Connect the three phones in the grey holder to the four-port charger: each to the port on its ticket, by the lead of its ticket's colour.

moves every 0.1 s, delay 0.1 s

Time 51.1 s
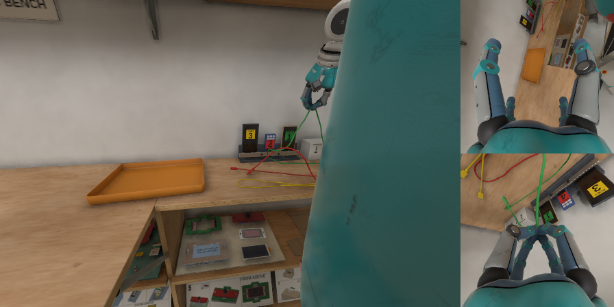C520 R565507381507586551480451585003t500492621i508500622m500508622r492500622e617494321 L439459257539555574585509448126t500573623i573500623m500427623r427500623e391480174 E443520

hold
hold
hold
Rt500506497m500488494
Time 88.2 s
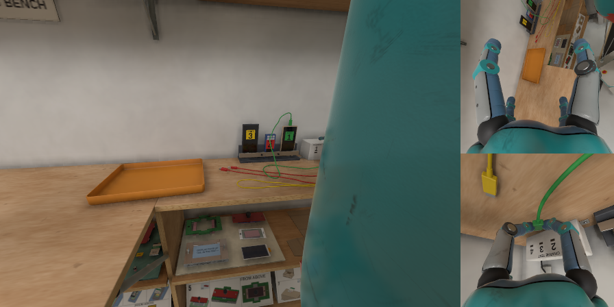C520 R605555398522588543474463589100t500486623i519500624m500599606r401500606e621499309 L439459257539555574585509448126t500573623i573500623m500427623r427500623e391480174 E443520

R499500508505482500500e499514490
R499501508505482499500e500508492
R499500509505482499500e501502495
R499500510505483499500
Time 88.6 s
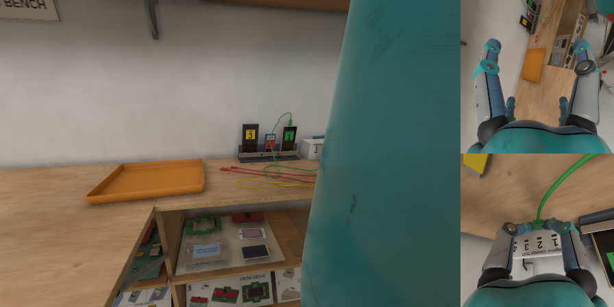C520 R604556402509584553450458575100t500486623i519500624m500599606r401500606e622502305 L439459257539555574585509448126t500573623i573500623m500427623r427500623e391480174 E443520

R499501510506483498500
R499501509507483498500
R499501508506486498500
R499500508505488498500
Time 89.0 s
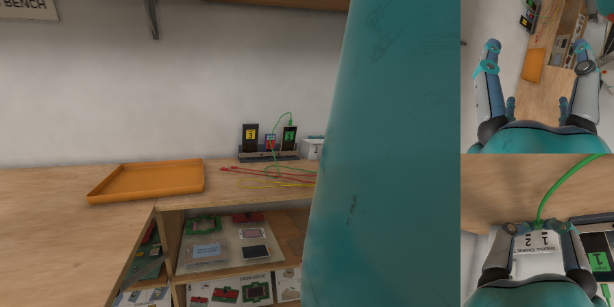C520 R603556406496579561432453556100t500486623i519500624m500599606r401500606e622502304 L439459257539555574585509448126t500573623i573500623m500427623r427500623e391480174 E443520

R499501510504492498500
R499502511502496499500
R499501507
hold
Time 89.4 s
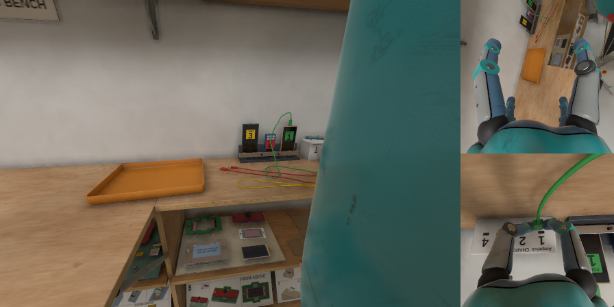C520 R603557411491576564425452546100t500486623i519500624m500599606r401500606e621503306 L439459257539555574585509448126t500573623i573500623m500427623r427500623e391480174 E443520

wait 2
R500499500
R499500503499499501500
R497500508497498504500
R496499511497498505500
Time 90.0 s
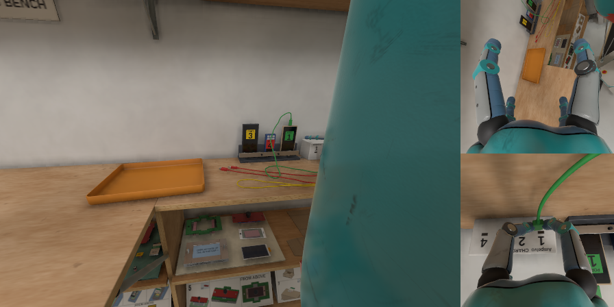C520 R602557411490577563426452546099t500486623i519500624m500599606r401500606e621503307 L439459257539555574585509448126t500573623i573500623m500427623r427500623e391480174 E443520

R496499512497498505500
R498499510
R498498507
R499499504500500501500
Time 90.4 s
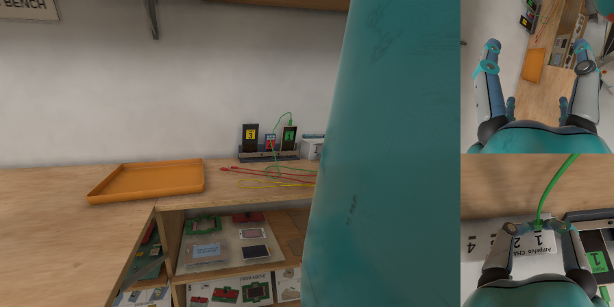C520 R601557416483578560428449547099t500486623i519500624m500599606r401500606e618503313 L439459257539555574585509448126t500573623i573500623m500427623r427500623e391480174 E443520

R500499503
R500499503500500500500
R500498504
R500498505
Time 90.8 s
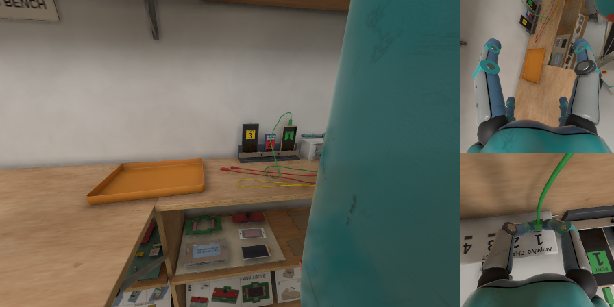C520 R600558418483578560428449547099t500486623i519500624m500599606r401500606e617503315 L439459257539555574585509448126t500573623i573500623m500427623r427500623e391480174 E443520

R499499506
R499499506
R498499507
R498499509
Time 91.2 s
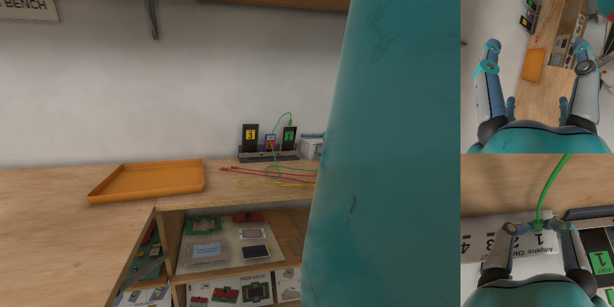C520 R600557419483579559428449547099t500486623i519500624m500599606r401500606e617503317 L439459257539555574585509448126t500573623i573500623m500427623r427500623e391480174 E443520

R498499510
R498499508
R498498507
hold
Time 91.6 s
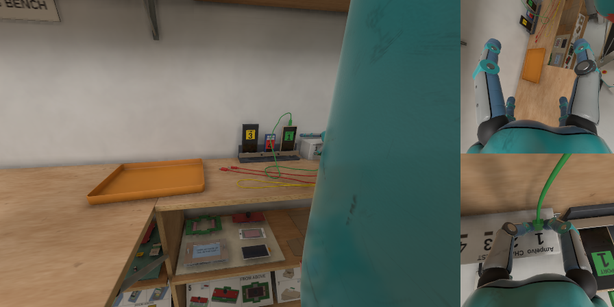C520 R600557421483579559428450547099t500486623i519500624m500599606r401500606e616503319 L439459257539555574585509448126t500573623i573500623m500427623r427500623e391480174 E443520

hold
hold
R499499502
R499499500
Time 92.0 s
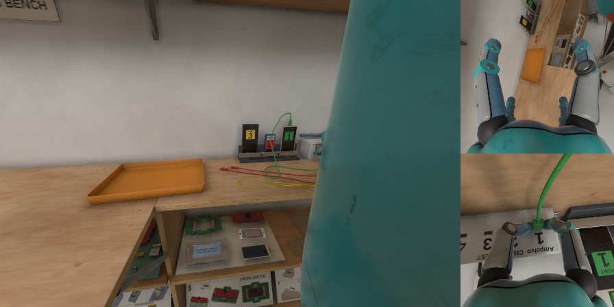C520 R600557421483579559428450547099t500486623i519500624m500599606r401500606e615503319 L439459257539555574585509448126t500573623i573500623m500427623r427500623e391480174 E443520

R499499499
R500499498
hold
hold
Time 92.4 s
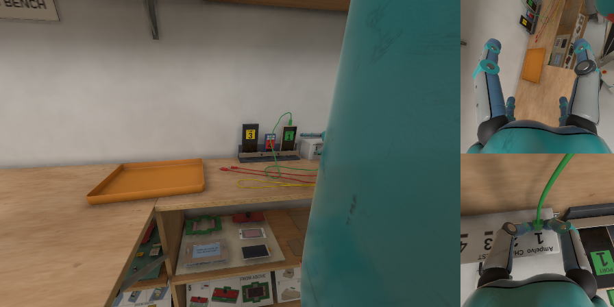C520 R600557420483578560428449547100t500486623i519500624m500599606r401500606e616503317 L439459257539555574585509448126t500573623i573500623m500427623r427500623e391480174 E443520

Rt500497499i500500499r498500498
Rt500493498i505500499
Rt500493498
Rt500492499i505500499
R500499499t500490499i506500500
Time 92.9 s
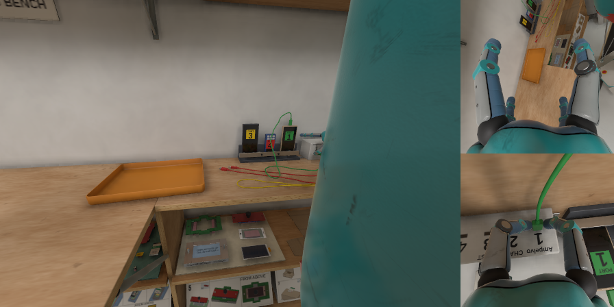C520 R600557420483578560428449547106t500479621i522500623m500599606r400500605e616503317 L439459257539555574585509448126t500573623i573500623m500427623r427500623e391480174 E443520

Rt500492501i504500500
Rt500497501i502500500
Rt500501501
hold
Rt500502500
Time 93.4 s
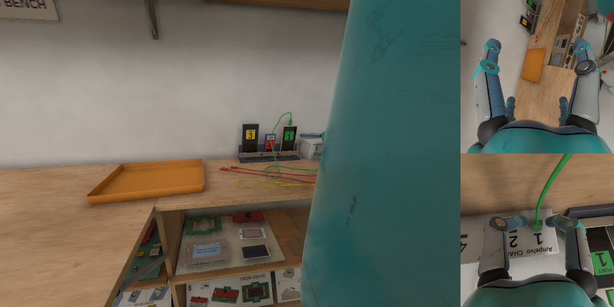C520 R600557420483578560428449547112t500473622i527500623m500599606r400500605e616503317 L439459257539555574585509448126t500573623i573500623m500427623r427500623e391480174 E443520

hold
Rt500502499
R501498498t500501501i499500500m500476515r523500516
R502492490m500462517r540500519
R504486481500501500500
R504486477498507499500m500478505
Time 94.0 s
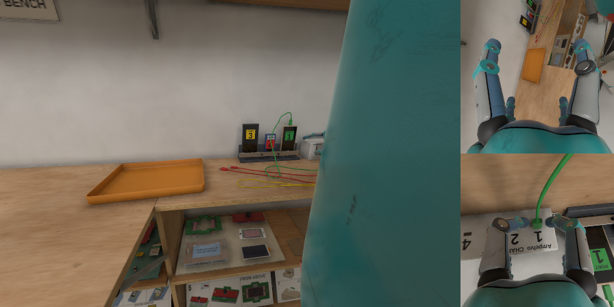C520 R600555417483578560428449546086t500474623i526500623m500574621r422500619e618502315 L439459257539555574585509448126t500573623i573500623m500427623r427500623e391480174 E443520

R504489477496514499500m500485501r517500502e510491484
R505489479496517499500m500487501r514500501e505504484
R506489478496518499500m500487500r512500500e501515484
R507491477496518499500m500488500r512500500e501512486
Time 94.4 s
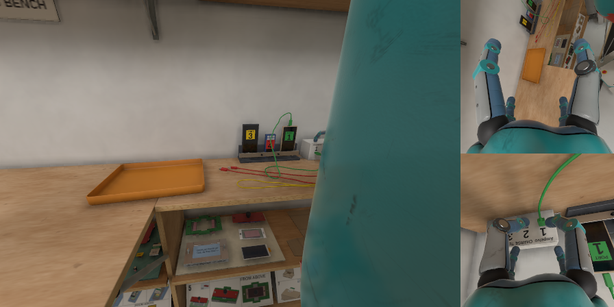C520 R603551407497581558438453563066t500474623i526500623m500554623r445500623e622500307 L439459257539555574585509448126t500573623i573500623m500427623r427500623e391480174 E443520

R507493478497518498500m500488500r511500500e500511488
R507495478498518497500m500488500r512500500e497516489
R507496479498519498500m500488500r512500500
R507497480499519498500m500488500r512500500
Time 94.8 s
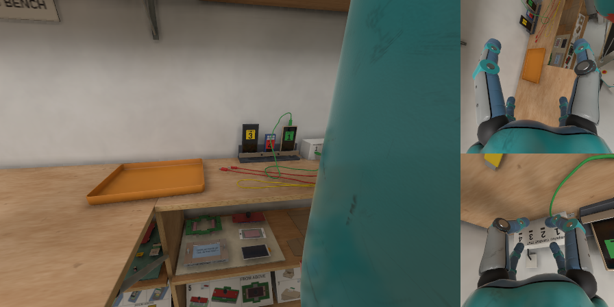C520 R606548397515584553457458580052t500474623i526500623m500540623r458500623e622506301 L439459257539555574585509448126t500573623i573500623m500427623r427500623e391480174 E443520

R507500481500518497500m500488500r512500500
R507502482500518496500t500501500i499500500m500499500r506500500
R506503483500518497500t500505498i493500497m500495498r505500498
R505504485501518497500t500499500i501500500m500496500r503500500
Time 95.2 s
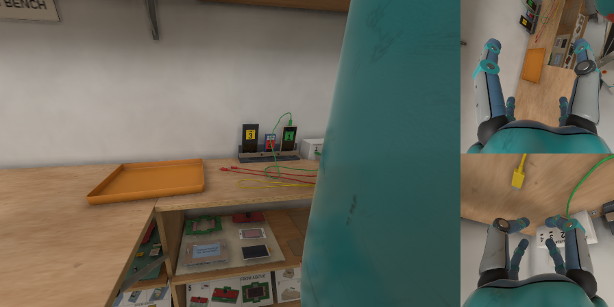C520 R610548389533582546479459589042t500475623i525500623m500530623r469500623e621509298 L439459257539555574585509448126t500573623i573500623m500427623r427500623e391480174 E443520

R505507486502518496500t500501499i498500499m500496499r504500499
R505508488503517495500t500503499i495500498m500493498r508500498
R504509490503517496500t500499501i502500501m500499501r503500501
R503510492503515496500t500498501m500500501r501500501
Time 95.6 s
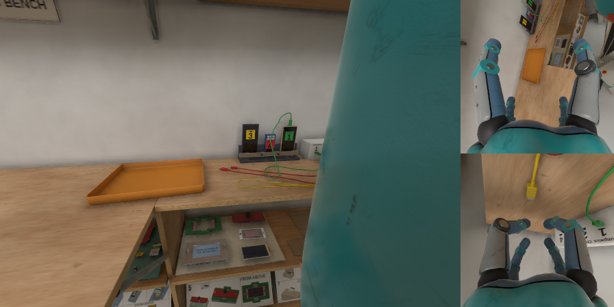C520 R612552383550578538501456590034t500478622i521500621m500525622r475500622e619514298 L439459257539555574585509448126t500573623i573500623m500427623r427500623e391480174 E443520

R502510495503512496500
R502512496502508498500
R502514497500504499500
R501508499
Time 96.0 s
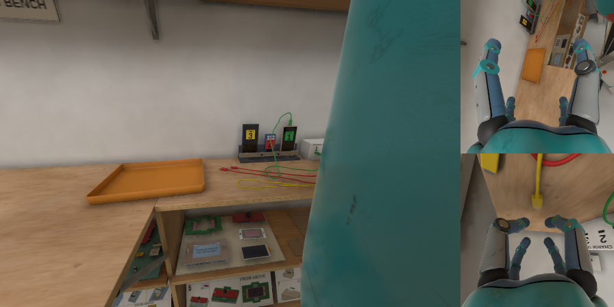C520 R614557380558575532513453587038t500475623i525500623m500526623r474500623e616519299 L439459257539555574585509448126t500573623i573500623m500427623r427500623e391480174 E443520

R500502500
hold
hold
R499503499501499500500
R498508499
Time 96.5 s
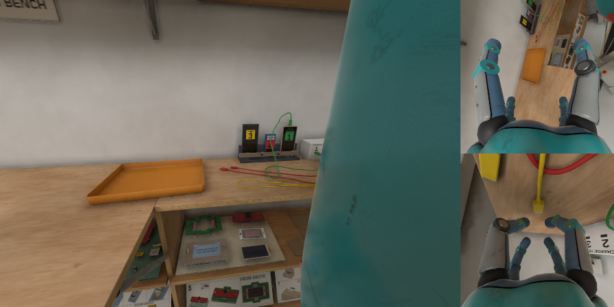C520 R614559380559575531513453587038t500475623i525500623m500526623r474500623e615520299 L439459257539555574585509448126t500573623i573500623m500427623r427500623e391480174 E443520

R497511499500499500500
R497511500
R499509500500499500500
R500506500
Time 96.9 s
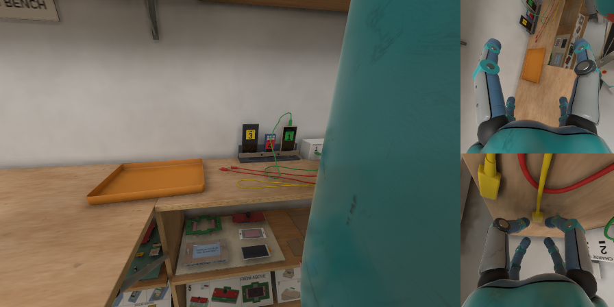C520 R612563380559574532512453587038t500475623i525500623m500526623r474500623e614522298 L439459257539555574585509448126t500573623i573500623m500427623r427500623e391480174 E443520

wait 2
Rt500499500
hold
Rt500503500i496500500m500496500r504500500
R500501500t500511500i488500500m500488500r512500500
Rr512500500
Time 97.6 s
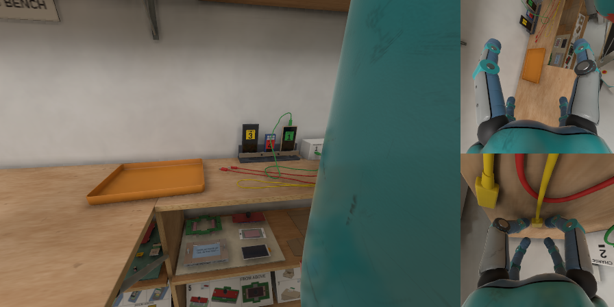C520 R612565380558574533512453587037t500475623i525500623m500525623r475500623e614522298 L439459257539555574585509448126t500573623i573500623m500427623r427500623e391480174 E443520

R501501500t500503499i494500498m500494498r506500498
R501501500t500510494i483500490m500485491r515500491
R500502499t500518488i472500481m500476483r524500483
R500502499t500521486i469500478m500474481r526500481
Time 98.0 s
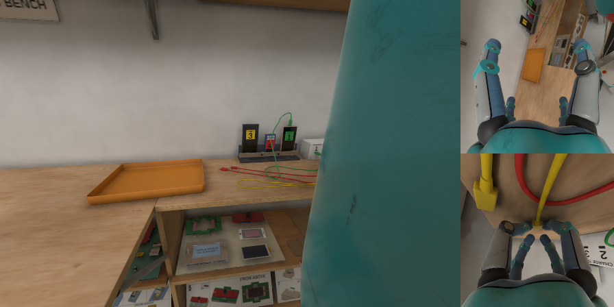C520 R612566380558574533512453587018t500482622i518500623m500514621r487500621e613523298 L439459257539555574585509448126t500573623i573500623m500427623r427500623e391480174 E443520

Rt500521487i469500478m500482486r518500486
Rr516500488
Rm500483487
hold
Rm500500503r499500503
Rm500511505r489500505
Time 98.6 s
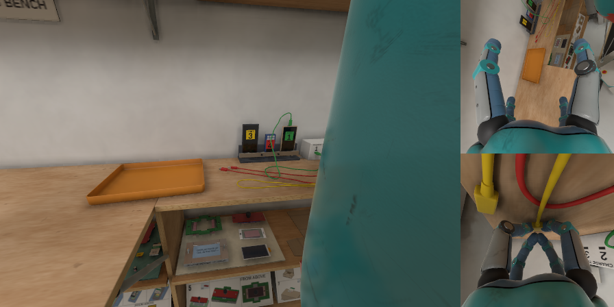C520 R612566380558574533512452587008t500484621i516500622m500506616r496500616e613523298 L439459257539555574585509448126t500573623i573500623m500427623r427500623e391480174 E443520

Rm500513507r487500507
Rm500514506r486500506
Rm500514505r486500505
Rm500515504r485500504
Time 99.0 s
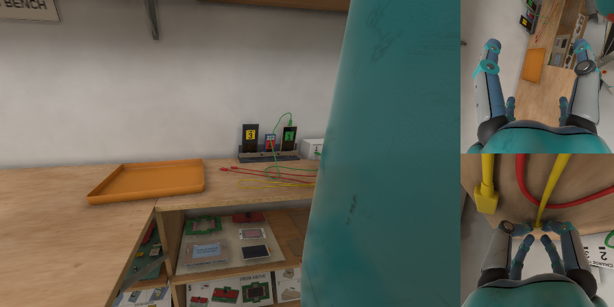C520 R612566380558574533512452587021t500484621i516500622m500519624r482500623e613523298 L439459257539555574585509448126t500573623i573500623m500427623r427500623e391480174 E443520

Rm500515503r485500503
Rm500515503r485500503
Rm500515502r485500502
Rm500516501r484500501
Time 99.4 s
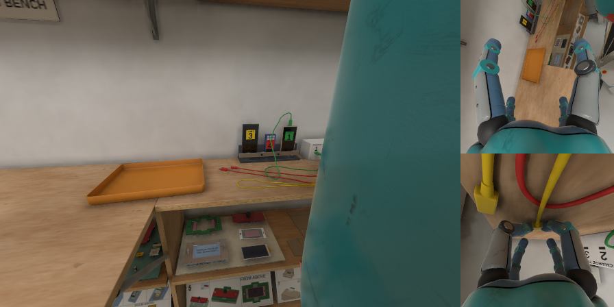C520 R612566380558574533512452587038t500484621i516500622m500536628r465500627e613523298 L439459257539555574585509448126t500573623i573500623m500427623r427500623e391480174 E443520

hold
hold
hold
Rm500506497r494500497
Rm500516497r484500497
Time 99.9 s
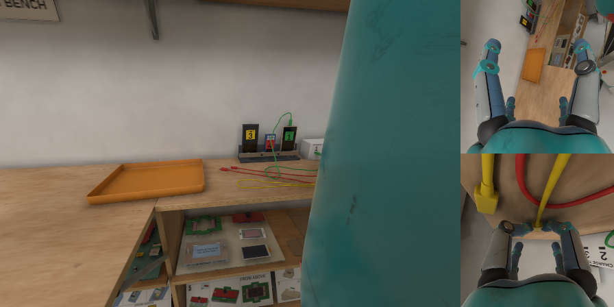C520 R612566380558574533512452587051t500484621i516500622m500549629r452500628e613523298 L439459257539555574585509448126t500573623i573500623m500427623r427500623e391480174 E443520

hold
Rm500515496r485500497
Rm500515495r485500495
Rm500515494r485500495
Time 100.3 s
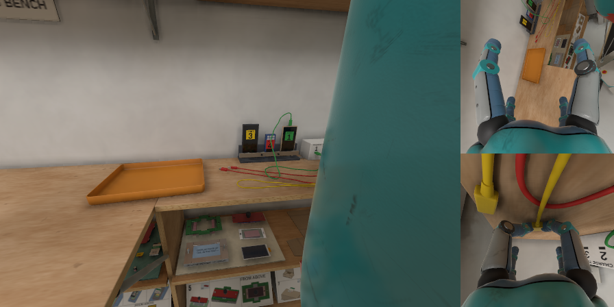C520 R612566380558574533512452587066t500484621i516500622m500564626r437500625e613523298 L439459257539555574585509448126t500573623i573500623m500427623r427500623e391480174 E443520

Rm500515494r485500494
Rm500514493r486500493
Rm500514492r486500492
Rm500513491r486500491
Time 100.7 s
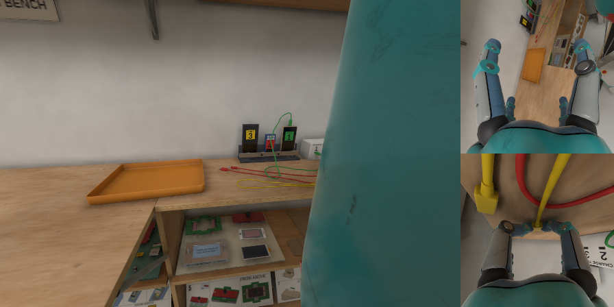C520 R612566380558574533512452587083t500484621i516500622m500581619r421500619e613523298 L439459257539555574585509448126t500573623i573500623m500427623r427500623e391480174 E443520

hold
hold
Rm500506495r493500495
Rm500505495
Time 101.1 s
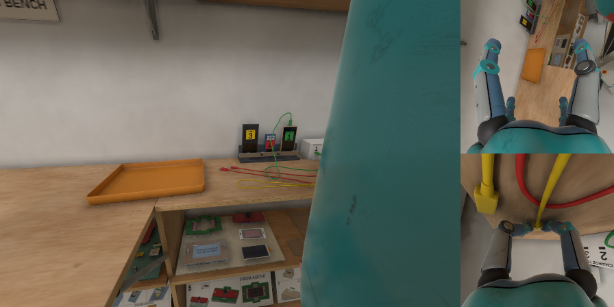C520 R612566380558574533512452587095t500484621i516500622m500593611r408500611e613523298 L439459257539555574585509448126t500573623i573500623m500427623r427500623e391480174 E443520

Rr496500496
Rm500502498
Rr499500499
hold
hold
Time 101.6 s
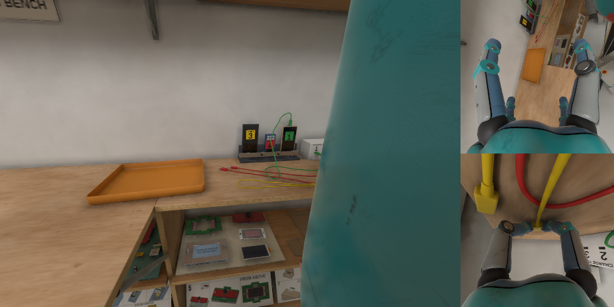C520 R612566380558574533512452587100t500484621i516500622m500598607r403500607e613523298 L439459257539555574585509448126t500573623i573500623m500427623r427500623e391480174 E443520

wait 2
R501490501500499500500t500514493i480500489
R502480503500497501500
R503479504499492502500
R504484505498487502500t500514492i479500488
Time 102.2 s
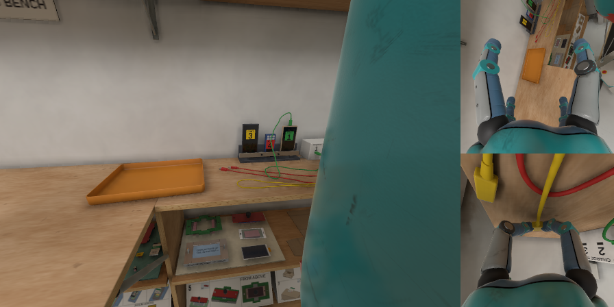C520 R612562381557575534510453587101t500484622i517500622m500598606r401500606e615521297 L439459257539555574585509448126t500573623i573500623m500427623r427500623e391480174 E443520

R505487507498483502500
R506489509498482502500
R507490511498482502500e512480495
R508492513499482502500e510482496
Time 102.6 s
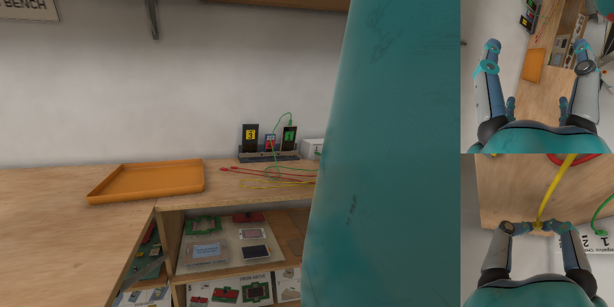C520 R614557384545578544491455589101t500484622i517500622m500598606r402500606e620514294 L439459257539555574585509448126t500573623i573500623m500427623r427500623e391480174 E443520

R507494514500482501500e505492495
R507496514500482501500e501500495
R508498514500482501500e501498497
R508498516501482500500e500499499
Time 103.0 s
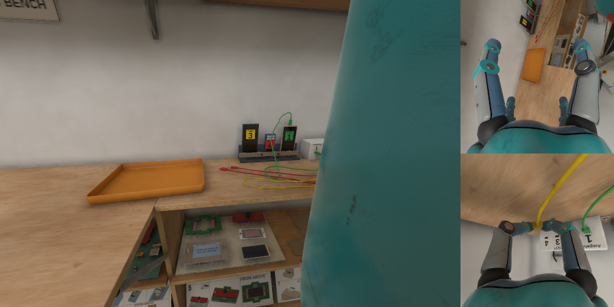C520 R617554390530579553468456584101t500484622i517500622m500598606r402500606e622509293 L439459257539555574585509448126t500573623i573500623m500427623r427500623e391480174 E443520

R508499517502482500500e499502501
R507502517503482500500e500500504
R506502518503482499500
R506502518503482499500
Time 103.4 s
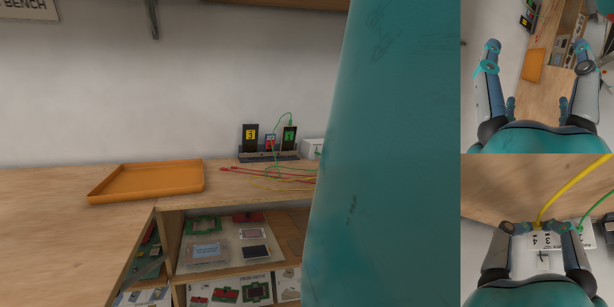C520 R620555398514578561446454571101t500484622i517500622m500598606r402500606e622509294 L439459257539555574585509448126t500573623i573500623m500427623r427500623e391480174 E443520

R505503518504483499500
R504504517505484499500
R503503515505486499500
R502502513504488498500
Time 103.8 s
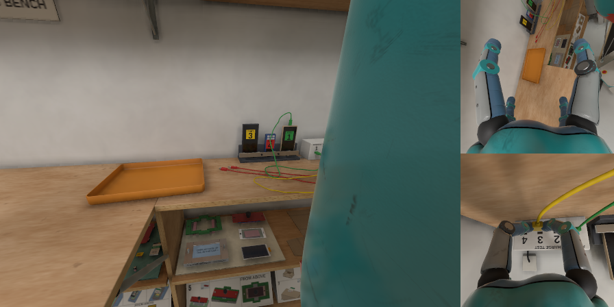C520 R621557406498574567430451551101t500484622i517500622m500598606r402500606e623506298 L439459257539555574585509448126t500573623i573500623m500427623r427500623e391480174 E443520

R500502514502492499500
R500503514
R500502509500499500500
R500500503
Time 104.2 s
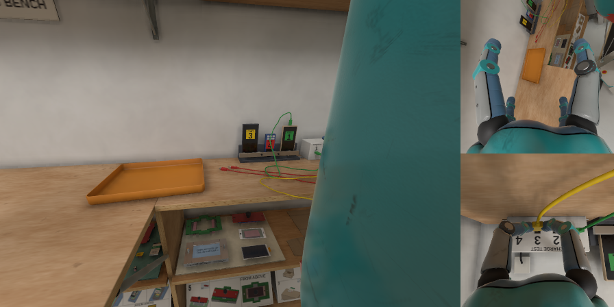C520 R622558413490571570424450541101t500484622i517500622m500598606r402500606e620507304 L439459257539555574585509448126t500573623i573500623m500427623r427500623e391480174 E443520

hold
hold
hold
hold
hold
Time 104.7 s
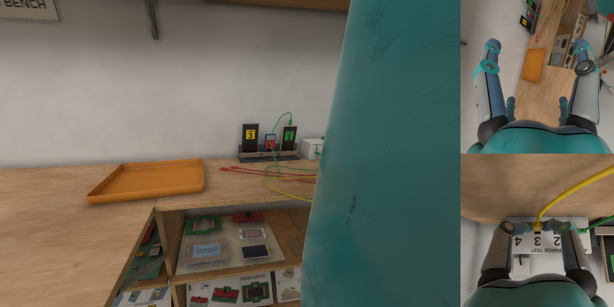C520 R621558414490571569423450540101t500484622i517500622m500598606r402500606e620507305 L439459257539555574585509448126t500573623i573500623m500427623r427500623e391480174 E443520

R500499505498499501500
R499498510496498502500
R498497513496498502500
R499497512497499502500
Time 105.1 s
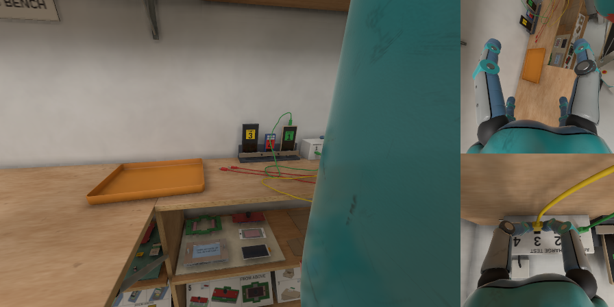C520 R621558416488574567423450541101t500484622i517500622m500598606r402500606e619507309 L439459257539555574585509448126t500573623i573500623m500427623r427500623e391480174 E443520

R499498508
R499499505
R500499503
R500499503
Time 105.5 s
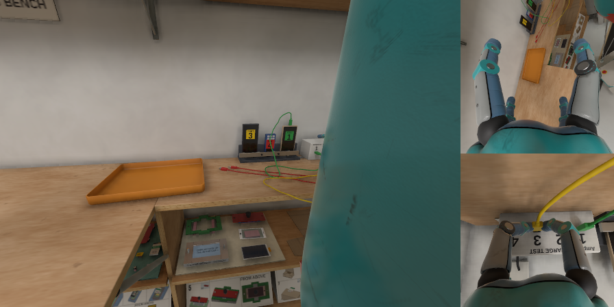C520 R621558420486575565424450542101t500484622i517500622m500598606r402500606e616506314 L439459257539555574585509448126t500573623i573500623m500427623r427500623e391480174 E443520

R500499504
R500499504
R499499504
R499499505
